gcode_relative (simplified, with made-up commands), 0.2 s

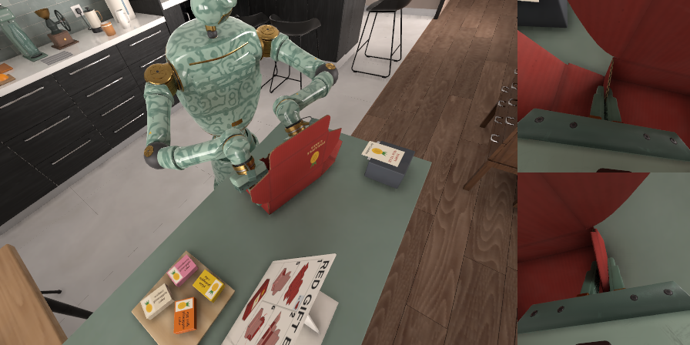R 649 -155 33, 44 5 -90, 10 -100 -1, 15. L 627 76 41, 63 7 -78, 10 -99 0, 2. Base. Camera 1055 -320 674, -60 26 -76, 52 85 -12

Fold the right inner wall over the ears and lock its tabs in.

T1 G91 G1 X-0.5 Y0.1 Z0.3 A0.1 B-0.2 C0.0 S13.3
T2 G91 G1 X0.0 Y0.0 Z0.0 A0.0 B0.0 C0.0 S3.5
